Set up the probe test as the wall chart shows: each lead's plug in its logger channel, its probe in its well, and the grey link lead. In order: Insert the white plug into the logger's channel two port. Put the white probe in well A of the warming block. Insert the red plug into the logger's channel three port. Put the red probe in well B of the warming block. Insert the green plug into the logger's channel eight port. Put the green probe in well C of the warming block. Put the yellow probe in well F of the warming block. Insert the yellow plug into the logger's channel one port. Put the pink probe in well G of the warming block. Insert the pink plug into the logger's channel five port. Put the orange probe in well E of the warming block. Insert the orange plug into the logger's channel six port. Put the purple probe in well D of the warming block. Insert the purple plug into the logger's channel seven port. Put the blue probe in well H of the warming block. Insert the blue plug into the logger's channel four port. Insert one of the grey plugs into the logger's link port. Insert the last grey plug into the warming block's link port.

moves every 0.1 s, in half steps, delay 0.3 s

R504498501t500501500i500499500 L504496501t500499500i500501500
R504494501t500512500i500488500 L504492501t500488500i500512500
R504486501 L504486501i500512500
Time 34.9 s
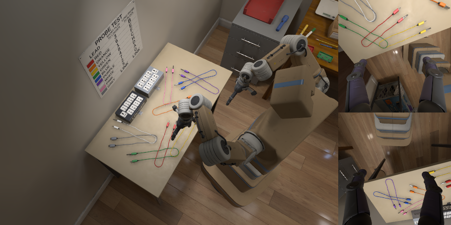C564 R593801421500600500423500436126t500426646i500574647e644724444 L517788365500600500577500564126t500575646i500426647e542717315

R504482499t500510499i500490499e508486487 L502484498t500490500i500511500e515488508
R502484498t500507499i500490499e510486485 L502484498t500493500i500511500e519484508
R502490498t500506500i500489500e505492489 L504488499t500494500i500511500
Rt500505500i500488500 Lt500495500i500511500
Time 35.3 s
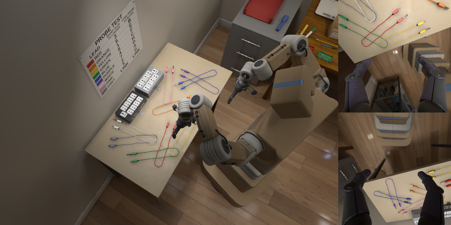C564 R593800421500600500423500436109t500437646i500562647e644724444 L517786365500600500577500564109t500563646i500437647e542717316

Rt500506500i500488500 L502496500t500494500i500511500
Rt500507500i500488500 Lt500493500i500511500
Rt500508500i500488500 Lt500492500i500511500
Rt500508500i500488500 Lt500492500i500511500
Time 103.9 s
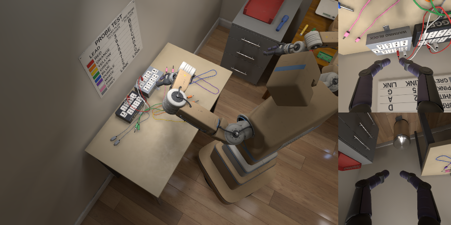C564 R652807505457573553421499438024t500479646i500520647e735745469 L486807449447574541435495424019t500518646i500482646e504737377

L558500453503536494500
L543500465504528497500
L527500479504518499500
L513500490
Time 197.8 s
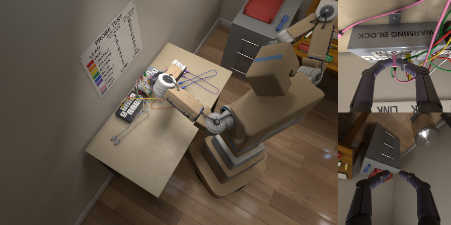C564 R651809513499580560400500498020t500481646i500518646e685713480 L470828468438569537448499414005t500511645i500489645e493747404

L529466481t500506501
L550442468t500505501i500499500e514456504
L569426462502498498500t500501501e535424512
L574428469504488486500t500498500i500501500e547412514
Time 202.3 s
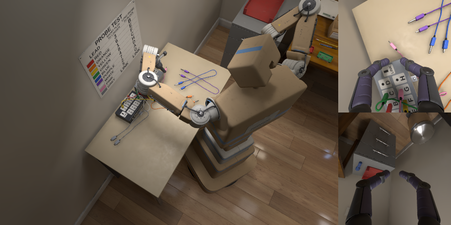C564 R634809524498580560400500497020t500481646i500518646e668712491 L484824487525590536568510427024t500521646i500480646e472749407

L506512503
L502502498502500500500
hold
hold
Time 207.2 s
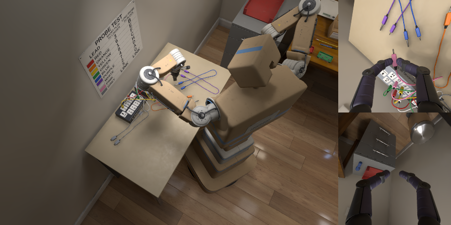C564 R634809524499580560400500497020t500481646i500518646e668712491 L504816469493593537513538408006t500511645i500489646e475735406

hold
B500501501
B497508510
B493520525
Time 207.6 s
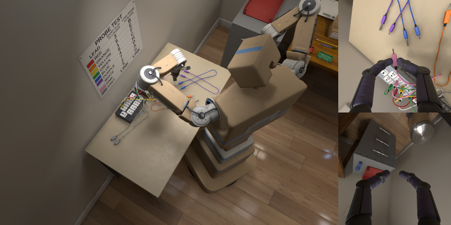C564 R634809524499580560400500497020t500481646i500518646e668712491 L504816469492593537512538408007t500513645i500489646e475735406

B488533541
B483543553
B481548559
L502496496500502500500 B482546557
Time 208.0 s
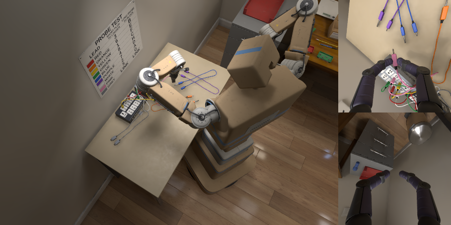C564 R628810523496580560400500494020t500481646i500518646e662712490 L500816464491593536515537408007t500513645i500489646e472735399

B484541551
B489529537
B495514518
hold
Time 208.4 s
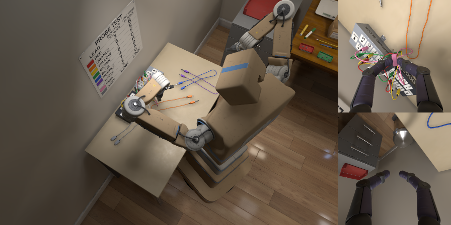C564 R593809509487580559402500478020t500481646i500518646e634712483 L476816430486593535529538412007t500513645i500489646e460734363

hold
hold
hold
hold
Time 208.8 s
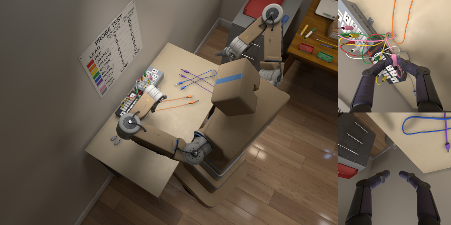C564 R580809503483580558404500472020t500481646i500518646e623713480 L469816416483593534535537414007t500513645i500489646e458734348

hold
hold
L501492494497508510500
L498486488493518521500
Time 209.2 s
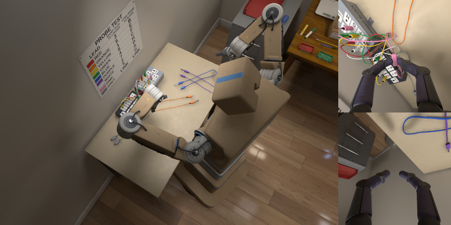C564 R580809502483580558404500472020t500481646i500518646e622712480 L469816416483593534535537414007t500513645i500489646e457735348

L490480483490532535500
L480476479486544547500e529454522
L466478484481550554500e529452522
L455480488481550556500e531456522
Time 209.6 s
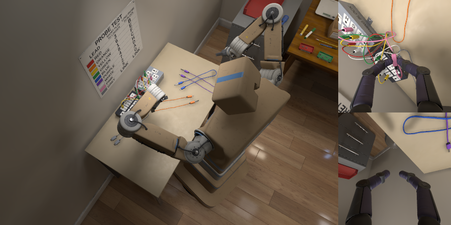C564 R580809503483580558404500472020t500481646i500518646e622712480 L469815415479592533527538411007t500513645i500489646e458733349

L442486493481552558500e522474517
L432490495481550558500t500489495i500517492e509494511
L427496501481546556500t500486494i500521490e489520505
L427502503483544554500t500484492i500524487e476538495
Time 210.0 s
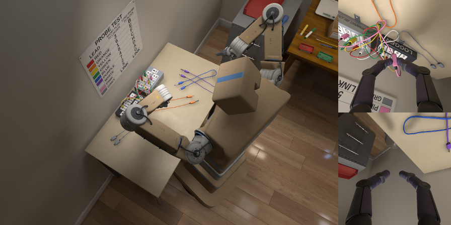C564 R581809503483580558404500472020t500481646i500518646e622712480 L461811412458584533482528406007t500513645i500489646e464724353

L433514504486540551500t500482491i500527485
L445526503490534543500t500480490i500530482e466562482
L466544502494520528500t500478488i500533479e462580479
L482558498498508512500e466586482
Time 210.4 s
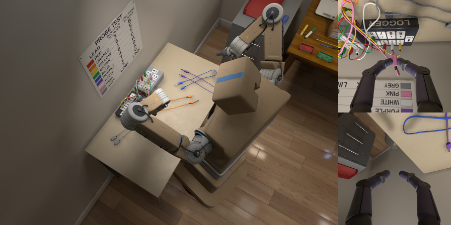C564 R581809503483580558404500472020t500481646i500518646e622712480 L446809413440568542444500417006t500512645i500489646e463726353

L494556497e476574485
L501542496e485552490
L504526499t500481490i500530482e491536493
L502516498t500487494i500522488e491528489
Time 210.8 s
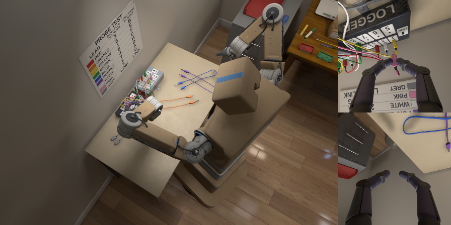C564 R580809503483580558404500472020t500481646i500518646e622712480 L438818414434557549432483428005t500512645i500489646e457740350

L502508498t500492497i500515493e493520491
L502502496e497512492
Le499508494
Lt500490496
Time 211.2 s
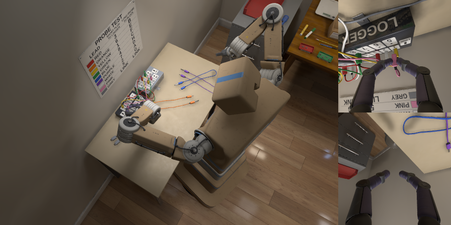C564 R581809503483580558404500472020t500481646i500518646e622712480 L437825414434557549433483428006t500512645i500489646e454749348

hold
hold
L504502499508500497500
L504506497515500496500
